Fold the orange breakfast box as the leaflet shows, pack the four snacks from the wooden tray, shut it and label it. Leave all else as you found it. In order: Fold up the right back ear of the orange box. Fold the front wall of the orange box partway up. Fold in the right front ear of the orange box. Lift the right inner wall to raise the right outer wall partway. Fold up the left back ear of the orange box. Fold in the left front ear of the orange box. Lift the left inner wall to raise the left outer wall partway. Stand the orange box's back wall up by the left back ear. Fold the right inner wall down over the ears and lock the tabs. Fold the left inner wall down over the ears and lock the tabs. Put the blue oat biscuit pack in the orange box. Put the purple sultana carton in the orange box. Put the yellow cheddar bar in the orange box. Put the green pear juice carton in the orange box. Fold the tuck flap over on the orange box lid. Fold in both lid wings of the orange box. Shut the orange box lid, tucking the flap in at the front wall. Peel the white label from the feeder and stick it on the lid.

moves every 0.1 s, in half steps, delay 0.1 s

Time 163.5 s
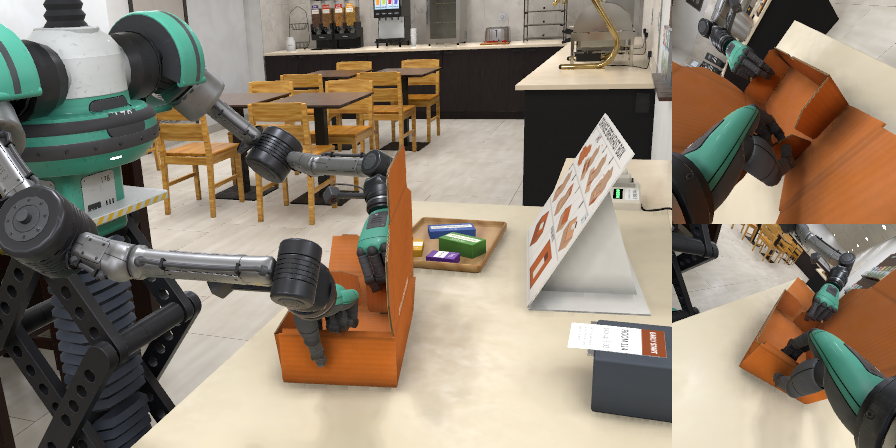C516 R488611474507598520520479596010t516535624i523560625m506560624r490544555l478541551e407560465 L512613530516597484536509593000t521463606i519449607m507455562r490457556l478458550e466570624

R498540502502500514500
R498540502500502514500
R498542502498502514500
R497542504494502513500
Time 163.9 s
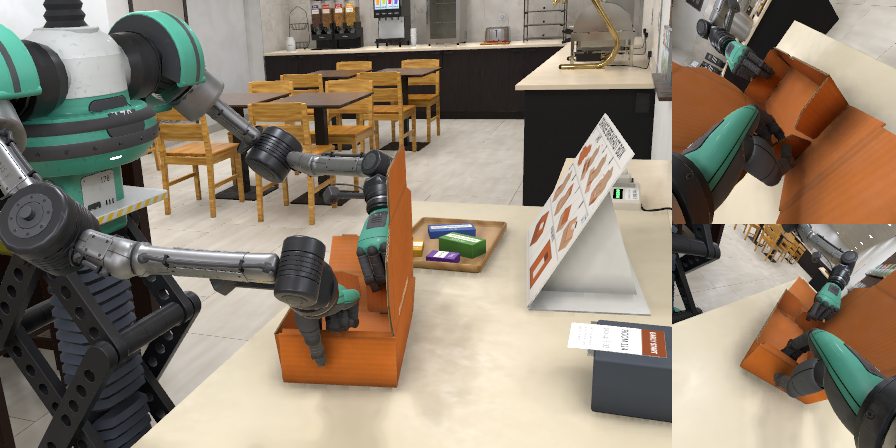C516 R488611474505598517520482596009t516535624i524560625m506560623r490544555l478541551e407560465 L512613530516597484536509593000t521463606i519449607m507455562r490457556l478458550e466570624

R497542504494502513500
R497542504494502513500
R497542504496502513500
R497542504498502514500
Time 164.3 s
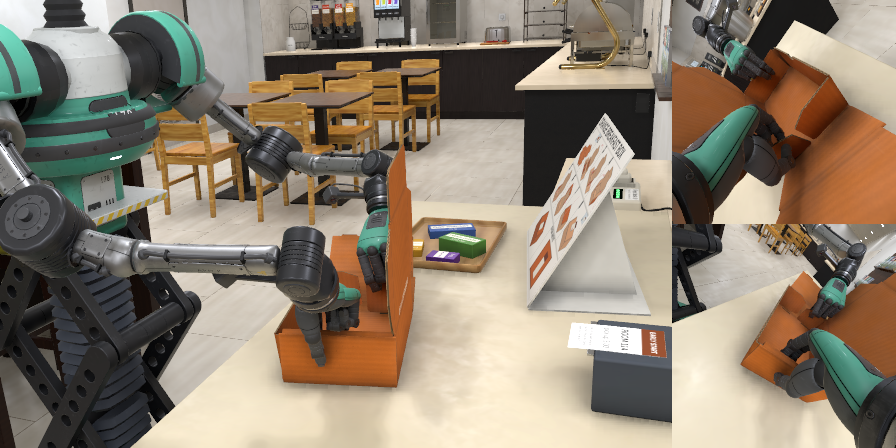C516 R488611473504599511521488597008t516536623i524559624m506559623r490543554l478541551e406560465 L512613530516597484536509593000t521463606i519449607m507455562r490457556l478458550e465570624

hold
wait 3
R498534502t501511497i499497499m500498499r500500501
R498524502t499500500i500499500m500499500
R498514502t500499500i500501500m500501500
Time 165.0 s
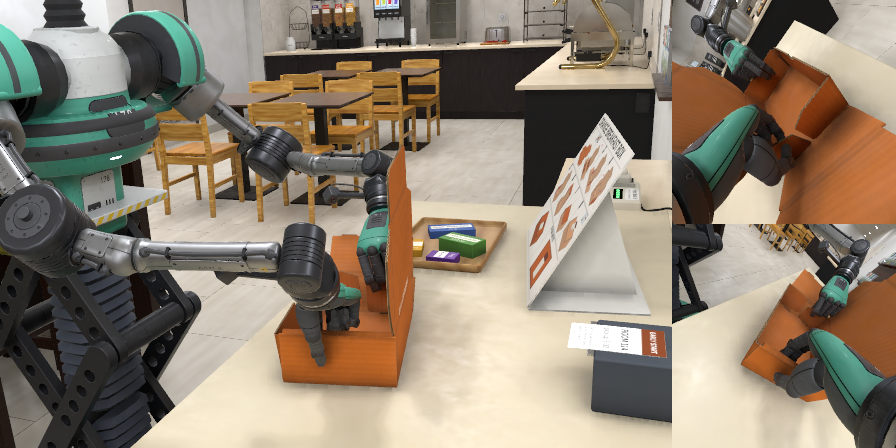C516 R488611474503599510521489597009t515535624i523559624m506559623r490543553l478541551e407560465 L512613530516597484536509593000t521463606i519449607m507455562r490457556l478458550e465570624

R498504502t500499500i500502500m500502500r500500501
R498496500505502507500t501499500i500502500m500502500
R498490500t501499500i500502500m500502500
R500488500503502505500t501493500i500507500m500507501r500498503l500499501
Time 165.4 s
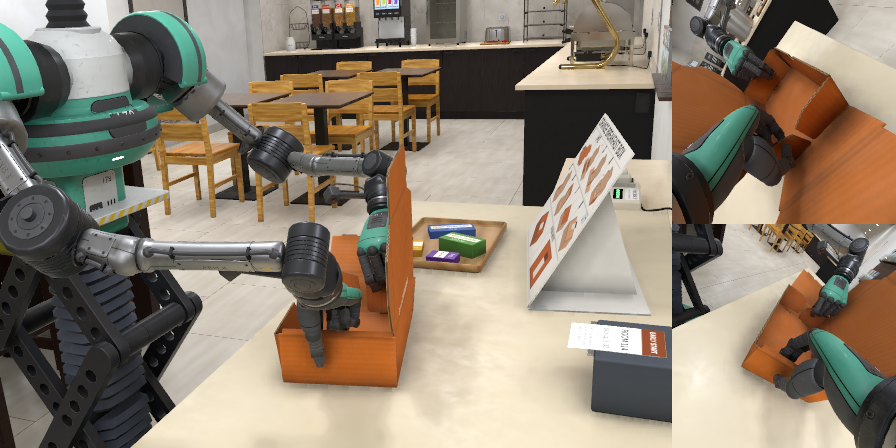C516 R488610474500599512522488597016t515532624i524563625m506563624r490543554l478541551e407560465 L512613530515598484536509593000t521463606i519449607m507455562r490457556l478458550e465570624

R500490500t500491500i500508500m500509501r500498506l500498505
R502496502493500503500t500494500i500507500m500508501
R501500506483500505500i500504500m500505500r499499507
R504504511473498506500i500502500m500503500l501500502
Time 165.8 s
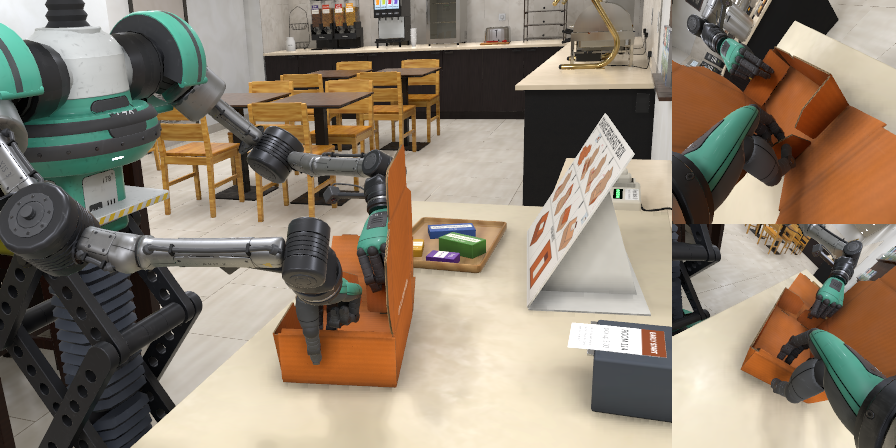C516 R487609474498599510523491597033t515524624i524572625m506573625r491541560l478539556e407559465 L512613530516598484536509593000t521463606i519449607m507455562r490457556l478458550e465570624

R504506511468498507500r500500504
R504506511466498507500m500498500r500500502l501500502
R503508509468498507500i500499500m500497500r500500502l500500502
R503510507472498508500i500498500m500496500
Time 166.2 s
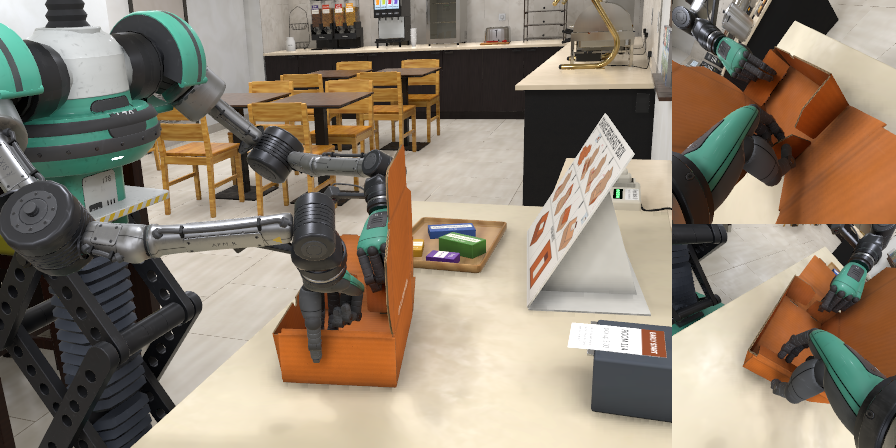C516 R488609476493599489522513597035t515524624i524573625m506574625r490540565l479539558e408559465 L512613530516598484536509593000t521463606i519449607m507455562r490457556l478458550e465570624

R501510504477500506500i500497500l500500501
R502508502485500504500m500497501
R500506498t500499500m500500501
Rt500505499i500499500m500498500
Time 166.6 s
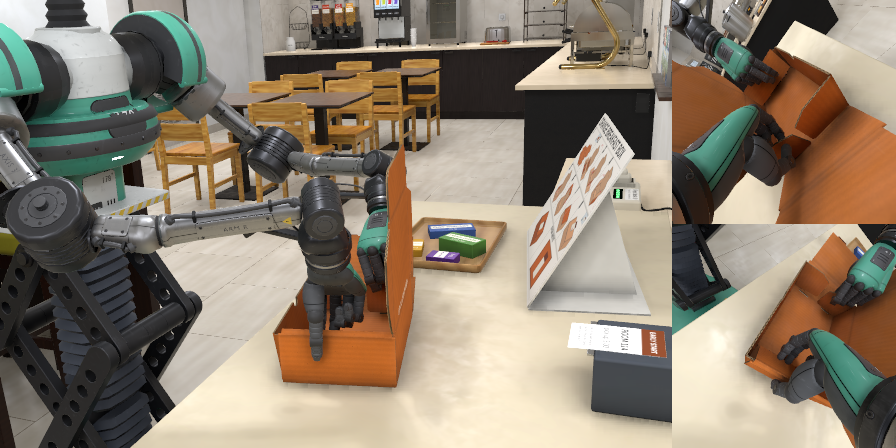C516 R488610476490596475521526594033t515524624i524570625m506572625r490540566l478539559e409558465 L512613530516598484536509593000t521463606i519449607m507455562r490457556l478458550e465570624

Rt500507499i500498500r500500498l501500498
Rm500497499r500500497
hold
Rt500506499l500500499
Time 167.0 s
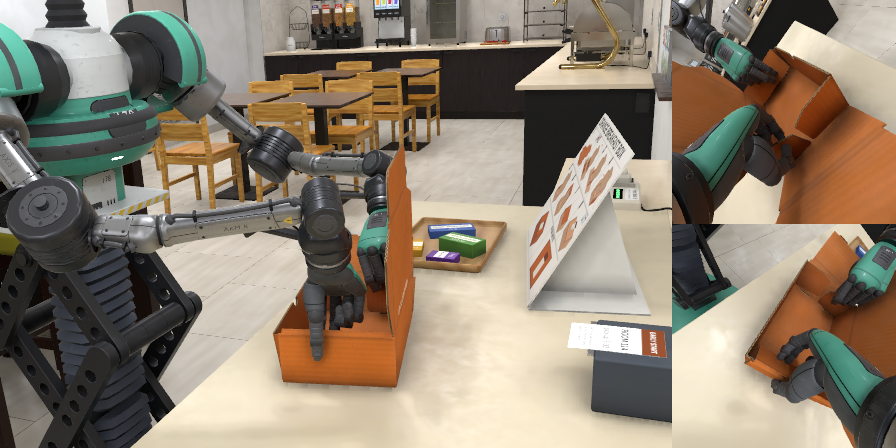C516 R488610476490596475521526594031t515525624i524570625m506573625r490540564l479539557e409558465 L512613530516598484536509593000t521463606i519449607m507455562r490457556l478458550e465570624

R499504496t500507498i499497499m500496499r500501498
R499504494t500508498m500495499l500501499
Rt501509498i499496499m500494499
R499504494t501510498l500500499
R499504494t501510498i500495499m500493498r500500499
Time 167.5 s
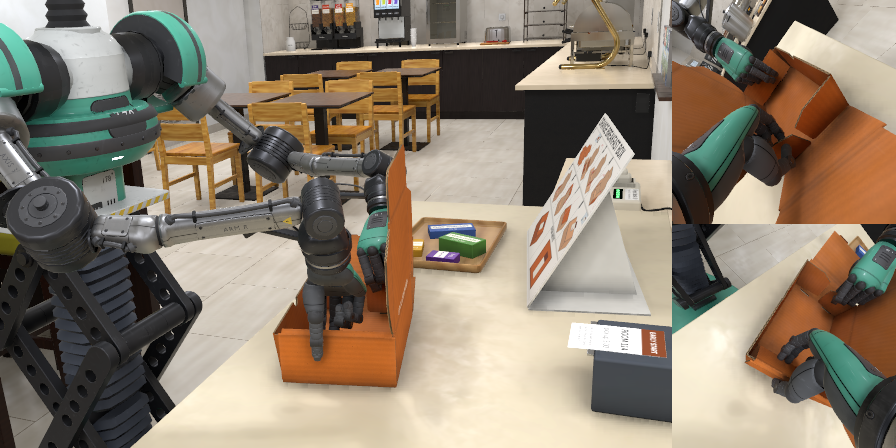C516 R488610476490596476521526594030t515527624i523570625m506573625r490541562l479540556e409558465 L512613530516598484536509593000t521463606i519449607m507455562r490457556l478458550e465570624

R499504492t501511498i500494499m500492498l500500499
Rt501512497m500491497r500500499
R499504492t501512497i499493499m500490497
Rt501513496i499492498r500500499l501500499
R499504492t501514496i499491498m499489497
